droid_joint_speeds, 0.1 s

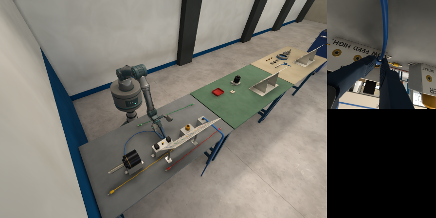R joints -7 55 106 1 -31 0, 738 85 59, 77 9 -63, -12 99 0, 15. Torso joints 281. Base. Camera 1373 -310 1196, -60 36 -72, 50 87 2

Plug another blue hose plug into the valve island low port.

[0.00, 0.00, -0.04, 0.00, 0.04, 0.00, 1.00, 0.000, 0.000, 0.000, 0.00]
